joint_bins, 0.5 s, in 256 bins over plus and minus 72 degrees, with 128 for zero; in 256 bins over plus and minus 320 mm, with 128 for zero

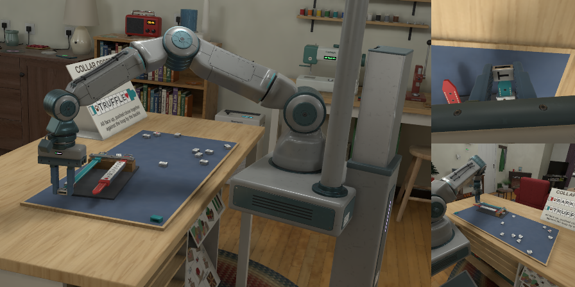R joints -20 65 44 69 -44 64 -45, 528 425 56, 1 -1 -100, 94 35 0, 27. Torso joints 516. Camera -403 1466 601, 42 -86 -28, -89 -45 6

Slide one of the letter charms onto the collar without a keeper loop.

137 125 127 136 128 124 124 40 128
